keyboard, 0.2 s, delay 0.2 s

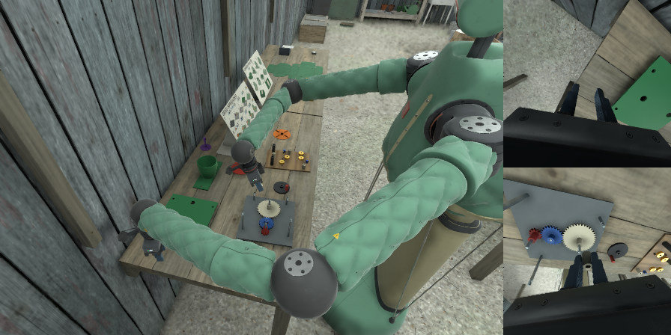R 46 799 796, 33 94 8, -24 0 97, 16. L -296 823 496, 0 100 0, -9 0 100, 30. Base. Camera 944, 1 66 75, 100 -2 0

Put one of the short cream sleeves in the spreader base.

R> a22 r10 s36 x16
